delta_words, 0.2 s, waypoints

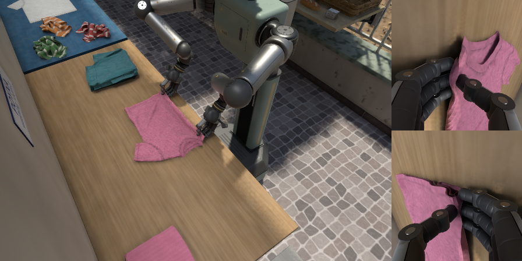R -181 1030 1125, -54 76 -36, 63 65 42, 0, tips 0 -7 143, 23 11 147, 0 11 145, -23 11 147. L 14 1029 834, -54 76 -36, -63 -65 -42, 1, tips 0 7 143, 23 -12 147, 0 -11 145, -23 -11 146. Base. Camera 1898, -1 77 64, 100 1 0

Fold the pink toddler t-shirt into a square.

R up 2 close 1t500495501i500502500m500501501r500502500 L right 1 up 2 close 1t500505501i500498500m500499500r500498500 B500500500
